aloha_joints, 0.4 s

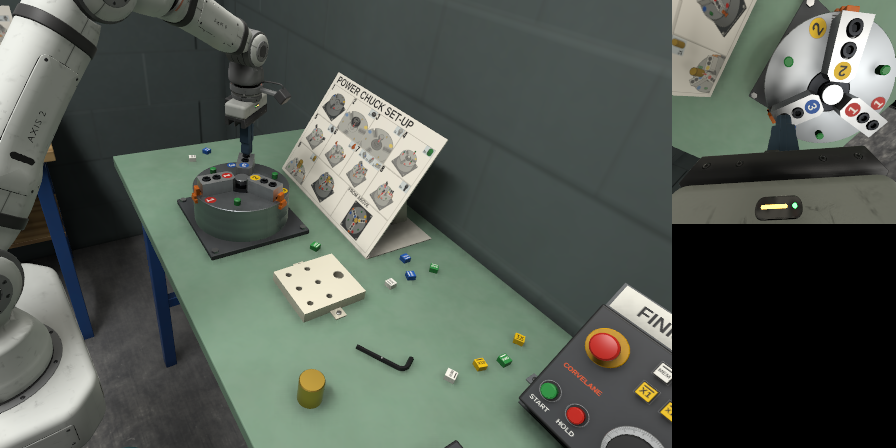R joints -27 35 84 0 61 82, 598 274 1002, 1 0 -100, -82 -57 -1, 0. Torso joints 493. Base. Camera 146 -556 1474, 55 60 -58, 79 -61 12
[-0.471, 0.607, 1.463, -0.001, 1.064, 1.435, 0.00, 0.493, 0.000, 0.000, 0.000]

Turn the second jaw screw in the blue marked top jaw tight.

[-0.473, 0.608, 1.462, -0.004, 1.067, 0.536, 0.00, 0.493, 0.000, 0.000, 0.000]
